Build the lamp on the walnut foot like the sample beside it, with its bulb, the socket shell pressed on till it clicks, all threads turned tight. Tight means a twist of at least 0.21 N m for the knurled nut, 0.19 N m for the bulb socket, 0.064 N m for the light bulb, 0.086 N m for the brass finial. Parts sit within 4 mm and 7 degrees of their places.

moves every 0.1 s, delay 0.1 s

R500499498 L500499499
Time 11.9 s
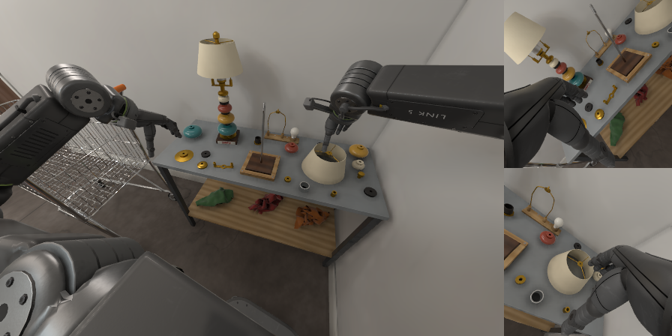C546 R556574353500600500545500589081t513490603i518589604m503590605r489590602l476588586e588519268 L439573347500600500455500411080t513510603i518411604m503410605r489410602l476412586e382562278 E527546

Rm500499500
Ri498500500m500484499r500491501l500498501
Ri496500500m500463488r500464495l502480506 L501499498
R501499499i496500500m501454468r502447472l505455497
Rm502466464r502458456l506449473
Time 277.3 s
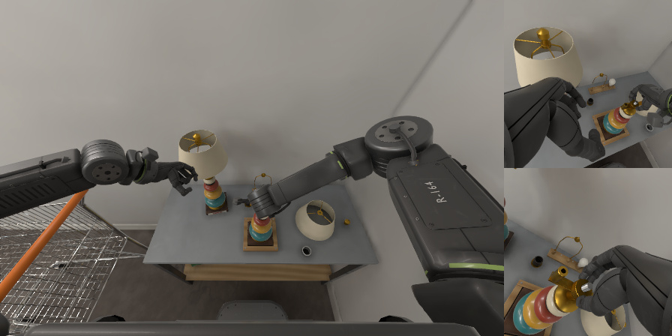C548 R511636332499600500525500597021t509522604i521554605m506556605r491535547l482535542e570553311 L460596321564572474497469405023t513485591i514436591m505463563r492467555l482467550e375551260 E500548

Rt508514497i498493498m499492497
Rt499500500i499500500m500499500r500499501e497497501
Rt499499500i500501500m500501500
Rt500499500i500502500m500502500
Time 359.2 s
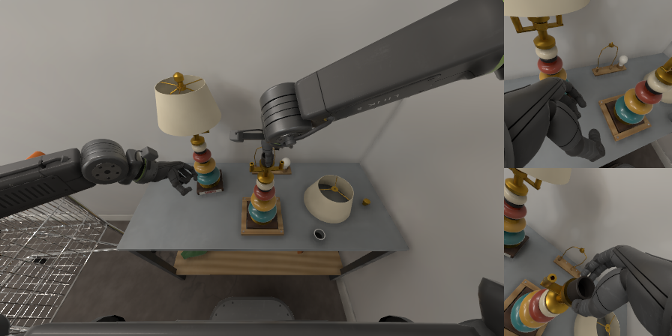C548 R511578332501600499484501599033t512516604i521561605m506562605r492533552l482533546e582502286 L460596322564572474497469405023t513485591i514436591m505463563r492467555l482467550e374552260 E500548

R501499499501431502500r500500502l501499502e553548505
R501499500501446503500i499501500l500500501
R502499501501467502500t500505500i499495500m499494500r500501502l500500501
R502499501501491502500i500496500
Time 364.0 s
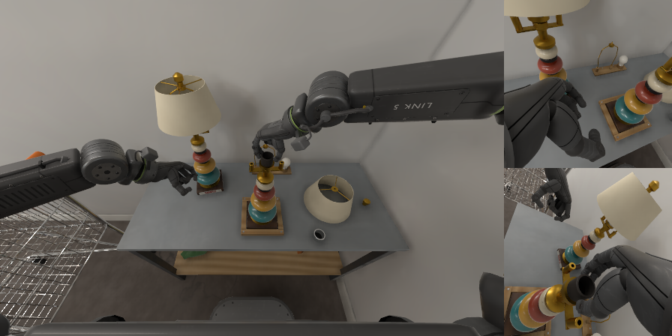C548 R511578332500600500416500555030t507518604i521561605m505560604r492534552l482533548e597518289 L460596322564572474497469405023t513485591i514436591m505463563r492467555l482467550e375552260 E500548

R501499499
hold
Rt506502501i499498500m500500501r500500503l500500503
Rt506504501i499496500m500498501
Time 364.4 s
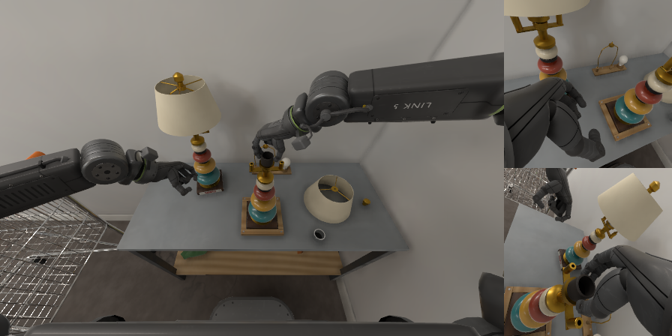C548 R511578332500600500416500555030t508518604i520561605m505560604r492534553l482533548e597518289 L460596322564572474497469405023t513485591i514436591m505463563r492467555l482467550e375552260 E500548

Ri500496500m500497501l500500502
Rt502500500i500501500m500499501
Rt502510498i499496499m500497499l500500499
Rt502519495i499491498m500493497r500500498l501500498
R501500498500501500500
R500500499500508500500t502518495i499490498m499492498r500500497l501500498
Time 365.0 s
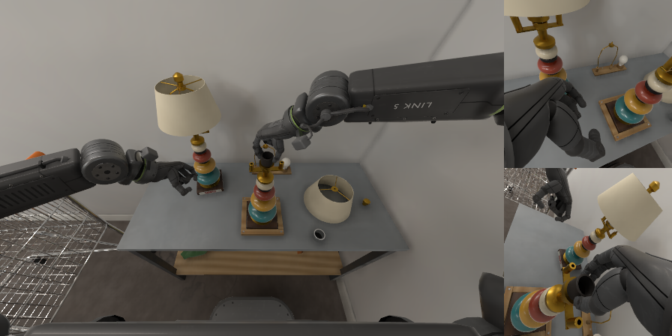C548 R511578332500600500416500555026t511521604i520559605m506558605r492534554l482533549e597518289 L460596322564572474497469405023t513485591i514436591m505463563r492467555l482467550e374552260 E500548

R500500499500517500500l501500498
R500500498500531500500r500500498
R500500499501541500500t504518495r500500498l500500498
R501500499501542500500t506519495m500492497r500500498l500500498
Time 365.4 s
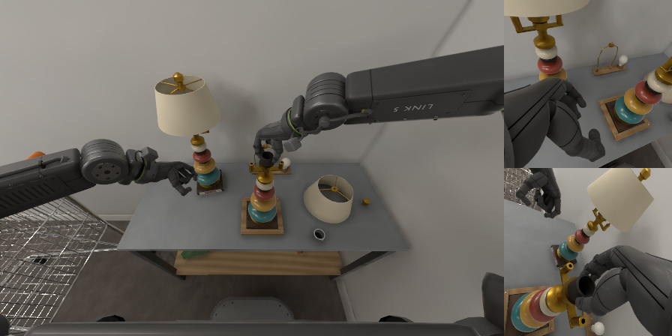C548 R511578332501600499438501578024t507521604i521558605m505558605r492534551l483533546e594513288 L460596322564572474497469405023t513485591i514436591m505463563r492467555l482467550e375552260 E500548

R501499500501536500500t508521494i498490497m500490496r500500498l500500498
R501499499501524501500t510523493i498488497m500490496r500500498e483486500
Rt511524492m500489496r500501498l500501499
R500499499t513524492l500501499
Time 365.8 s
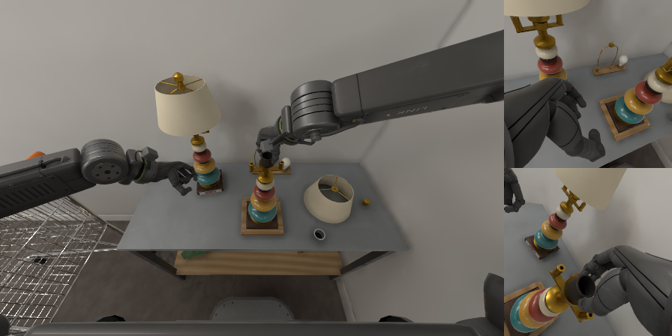C548 R511578332500600500459500591022t505522603i522558605m505557605r492534549l482533544e588507287 L460596322564572474497469405023t513485591i514436591m505463563r492467555l482467550e375552260 E500548

Ri496488496
hold
Rt515524492r499501499l500501499
hold
hold
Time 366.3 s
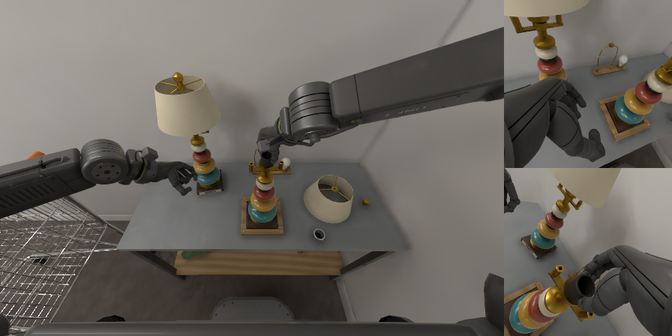C548 R511578332500600500460500592023t506522604i520558605m505557605r491535547l482535543e588507287 L460596322564572474497469405023t513485591i514436591m505463563r492467555l482467550e374552260 E500548

Rt508513497i499493498m500495498
Rt499500500i500499500m500501500r501500500l500499500
Rt500499500i500501500
Rt500499500i500502500m500502500
Rt501498500i500502500m500502500
Rt501498500i500503500m500503500
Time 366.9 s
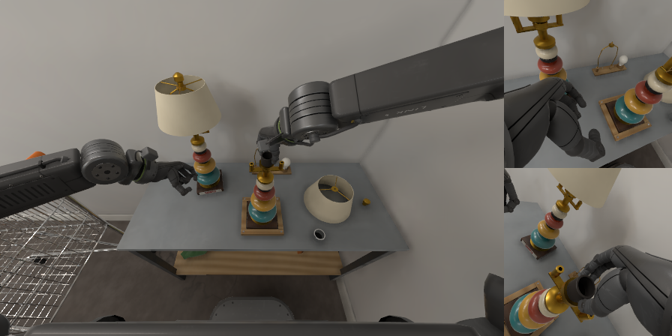C548 R511578332500600500461500592028t504519604i520560605m505559605r492535547l482534543e588507287 L460596322564572474497469405023t513485591i514436591m505463563r492467555l482467550e375552260 E500548

R501499499t505494500i500504500m500505500r499499503l501500503
Rt506495500i500502500m500503500l500499502
Rt506497500i500501500m500502500l500499505
Rr500500505
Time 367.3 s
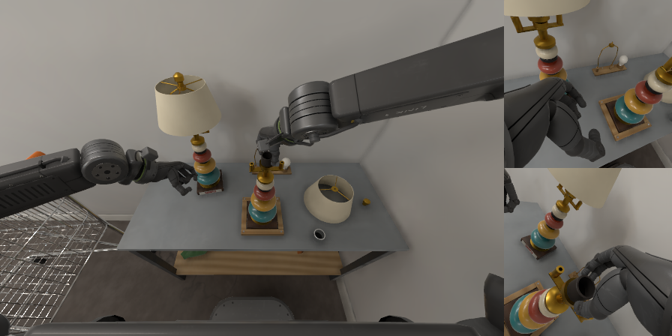C548 R511578332500600500461500592037t510514604i520563605m505563605r491534550l482533546e588507287 L460596322564572474497469405023t513485591i514436591m505463563r492467555l482467550e375552260 E500548

Rl501500502
Rl501500501
Rr500500502l500500501
hold
Rl500500501
hold
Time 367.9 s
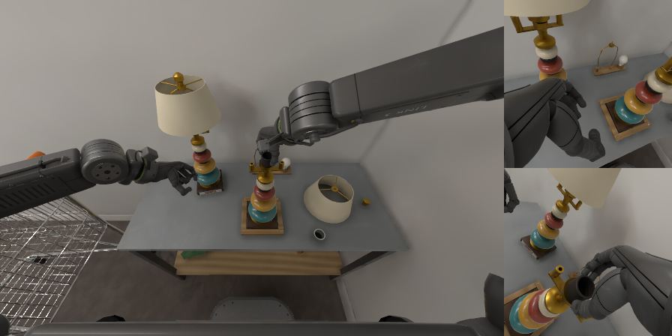C548 R511578332500600500461500592037t512514604i520563605m505564605r492534555l482533550e588507287 L460596322564572474497469405023t513485591i514436591m505463563r492467555l482467550e375552260 E500548

hold
R501499498500492500500t501502500i500499500
R501499498500483500500t501510499i499495499m500496499r500500499l500500499
R501500498500469500500t501502500i500499500m500499500r500499500l500500501
R501500499500459500500t501510499i499495499m500495499r500500499l500500499
R501500500500458500500t500497501i500502501m500501501r500500501l501500501
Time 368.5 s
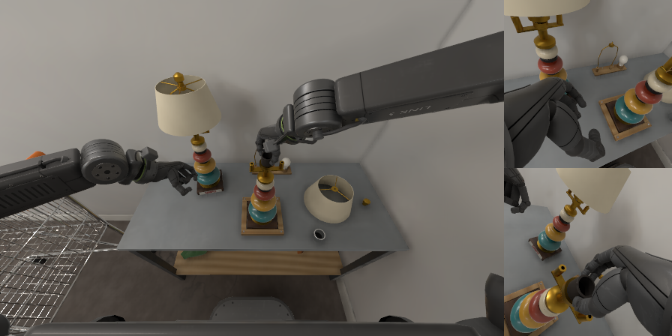C548 R511578332500600500443500582030t513518604i520561605m505562604r492534555l482533550e593511287 L460596322564572474497469405023t513485591i514436591m505463563r492467555l482467550e375552260 E500548

R501499500500464501500
R500499500500477501500t499496501m500502501
R500499499
R500499498501495500500t499500500
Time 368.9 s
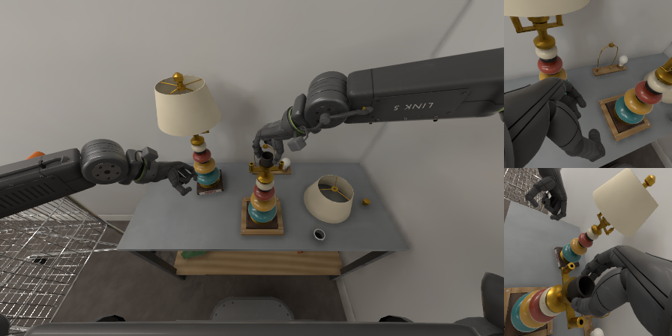C548 R511578332500600500418500557034t513516605i520563606m505562605r492534556l483533550e597518288 L460596322564572474497469405023t513485591i514436591m505463563r492467555l482467550e374552260 E500548

Rt500504500i500496500m500497500
Rt500507500i500494500m500495500
Ri500494500m500495500
Rt500501500i500498500
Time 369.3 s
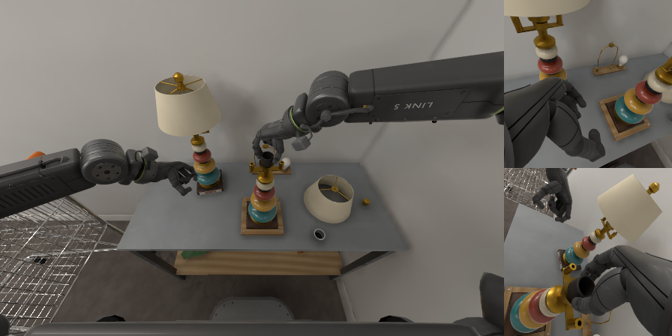C548 R511578332500600500416500555028t513519605i520559606m505559606r492534556l483533550e597518289 L460596322564572474497469405023t513485591i514436591m505463563r492467555l482467550e375552260 E500548

Rt501510497i499494498m500496498r500500499l500500499
Rt501520494i499490497m500491497r500500497l500500498
R501500499500501500500t502527490i498486496m499488495
R501499499500508500500t502526491r500500497l501500498
R501499499500516500500i498486496l501500498e491484496
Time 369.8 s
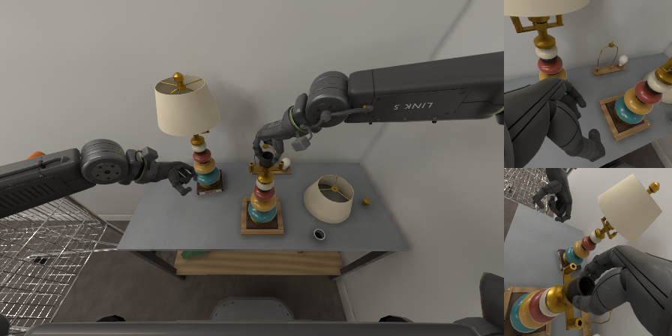C548 R511578331500600500418500558025t512521604i520558605m505558605r492534553l483533548e597517289 L460596322564572474497469405023t513485591i514436591m505463563r492467555l482467550e374552260 E500548

R501499500500522500500r500500498
R501499500500526500500r500500498l500500498
R501499500500527500500
R501499500500526500500t507526491m500488495r500500498l500500498
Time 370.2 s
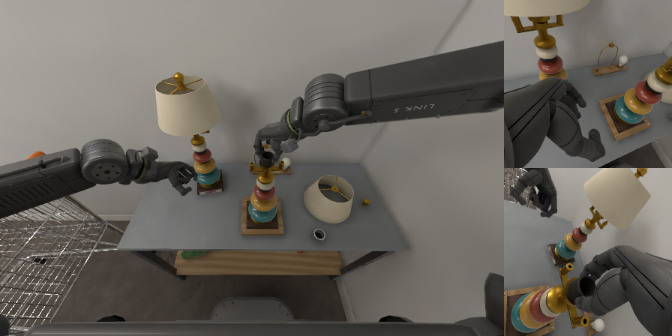C548 R511578332500600500434500575024t508521604i521557605m505558605r492534551l483533546e593511287 L460596322564572474497469405023t513485591i514436591m505463563r492467555l482467550e375552261 E500548

R502499500501519500500
Rt511525491m500487495r500500498l500501498
hold
R502499499500502500500
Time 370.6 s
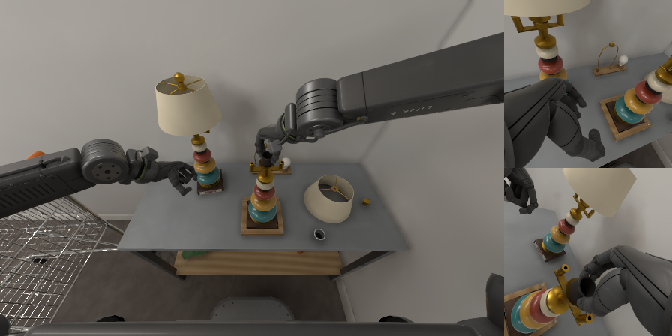C548 R511578332500600500446500584024t507521604i521557605m506559605r492533548l482534543e591509287 L460596322564572474497469405023t513485591i514436591m505463563r492467555l482467550e375552260 E500548

Rt512526491r500501499l500501499
hold
Rt513526491i497487496
hold
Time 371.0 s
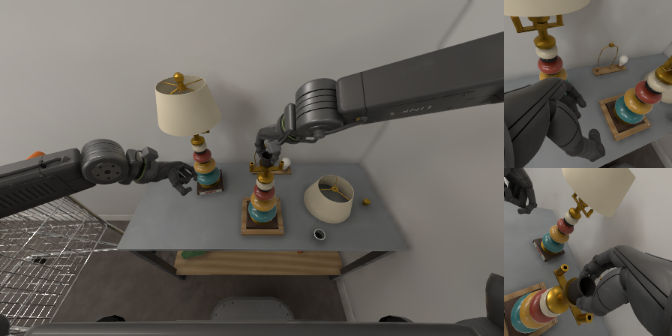C548 R511578332500600500447500585024t508521604i521557605m506559605r492534548l482535543e591508287 L460596322564572474497469405023t513485591i514436591m505463563r492467555l482467550e375552260 E500548

Rt511520494i497490497m499490497r500501500
R502499499t503507499i499497499m500497499
Rt499500500i500501500m500501500r500499500
Rt500499500i500501500m500501500r500499500
Rt500498500i500501500m500501500
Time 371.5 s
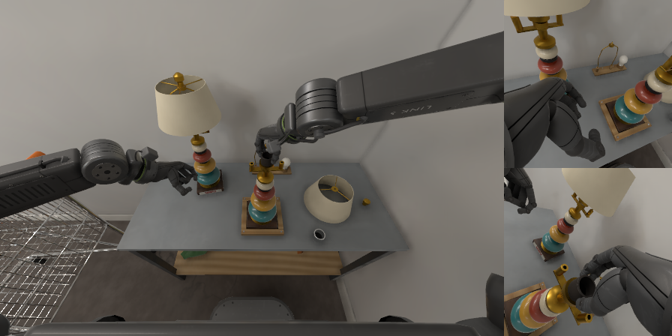C548 R511578332500600500447500585028t507519604i521559606m506561605r492534548l482535543e591508287 L460596322564572474497469405023t513485591i514436591m505463563r492467555l482467550e375552260 E500548

Rt500498500i500502500m500502500
Rt501494500i500505500m500505500r500500501l500500501
Rt503495500i499505500r500500503l500499503
Rt504497500i499503500m500501500r500499503
Ri499500500r499500505l500499504
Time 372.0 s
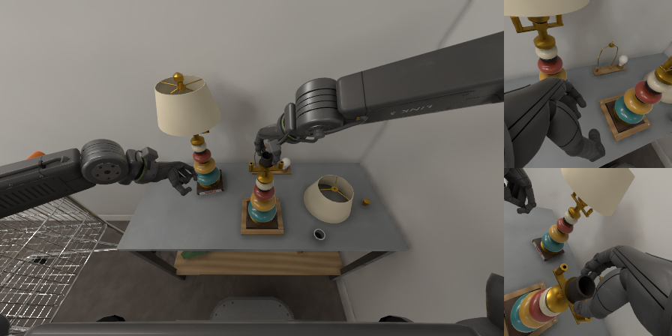C548 R511578332500600500447500585038t511514604i521565606m506565605r492533551l482534545e591508287 L460596322564572474497469405023t513485591i514436591m505463563r492467555l482467550e375552260 E500548

Rt502501500
Rl500500503
Rr500500502
Rt501500500
Rl501500501
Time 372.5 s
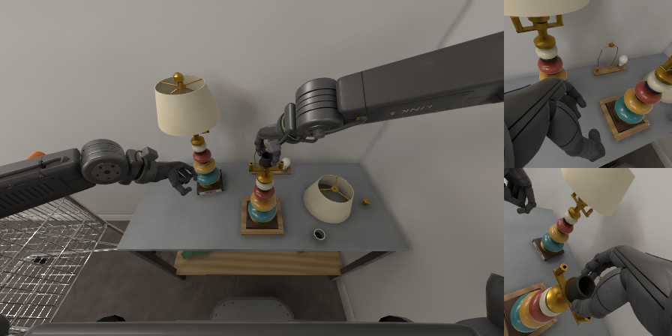C548 R511578332500600500447500585037t513515604i520564606m506564605r492534555l482533550e591508287 L460596322564572474497469405023t513485591i514436591m505463563r492467555l482467550e375552260 E500548

Rr500500501
hold
R501499499500499500500i500499500m500499500
R501499499500492500500t500506499i499496499m500497499r500500499
R501499499500484500500t500502500i500499500m500499500r501500500
R501500499500478500500r500500501e511512501
R501500500500475500500r500500501
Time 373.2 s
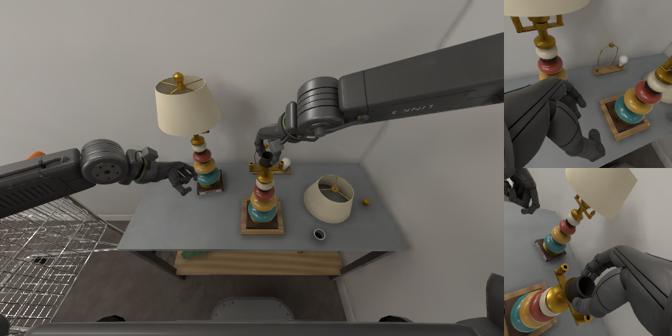C548 R511578331501600500439500579032t513518604i520562605m506562605r492534555l482533550e593510287 L460596322564572474497469405023t513485591i514436591m505463563r492467555l482467550e375552260 E500548

R501499500500474501500
R500499500500474501500
R501499499500481501500
hold
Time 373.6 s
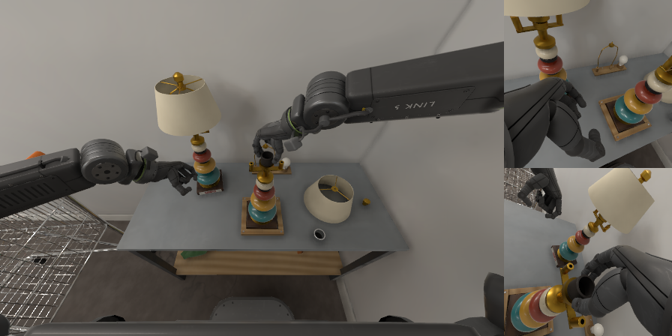C548 R511577332500600500418500558033t512517604i520563606m506563605r492534556l482533550e596516288 L460596322564572474497469405023t513485591i514436591m505463563r492467555l482467550e374552260 E500548

hold
Rt500502500i500496500m500497500
R500499499t500505500i500494500m500495500
Ri500494500m500495500
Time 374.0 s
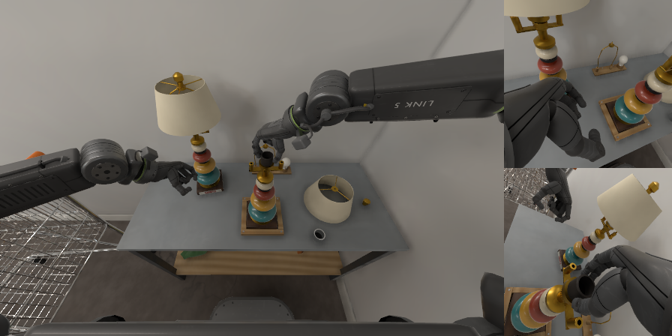C548 R511577332500600500416500555031t513518604i520561606m506561605r492534556l482533550e597517288 L460596322564572474497469405023t513485591i514436591m505463563r492467555l482467550e375552260 E500548

Rt500501501i500499500m500499500
Rt501510498i499494498m499495498r500500499
Rt502522493i498489496m499490496r500500497l500500498
R501500499500501500500t503530488i498484495m499486494
R501500499500508500500t503528489r500500497l500500498
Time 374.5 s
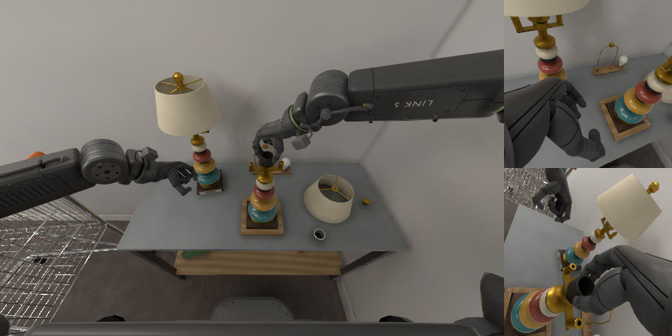C548 R511577332500600500416500555025t512521604i520558605m505558605r492534554l482533548e597517288 L460596322564572474497469405023t513485591i514436591m505463563r492467555l482467550e374552260 E500548

R501499499500516500500t503528489i498483495m500486495l500500498e491483495
R500499499501522500500r500500498
R500499499501526500500r500500498l500500498
R501499499501527500500
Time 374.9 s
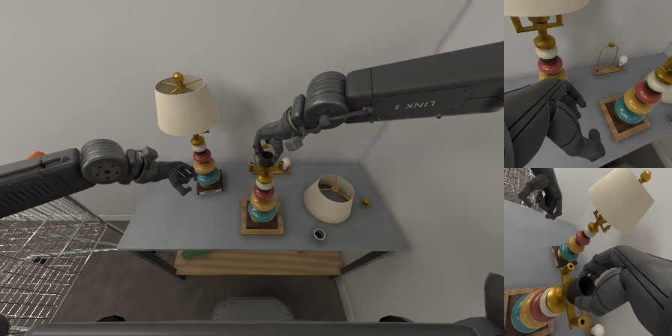C548 R511577332500600500431500572024t508521604i522556605m506559605r492534551l482533546e594512287 L460596322564572474497469405023t513485591i514436591m505463563r492467555l482467550e375552260 E500548

R502499500500526500500t509529489i496486496r500500498l500501498
R502499500500519500500
Rt513529489m499485494r500501498l500501498
hold
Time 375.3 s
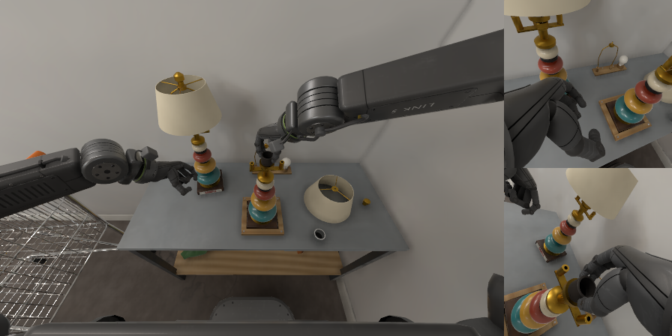C548 R511577332500600500446500584024t506521604i521557605m506558605r492534549l482534544e590507286 L460596322564572474497469405023t513485591i514436591m505463563r492467555l482467550e375552261 E500548

hold
Rt514529488i497485495r499501499
hold
Rt515529488
hold
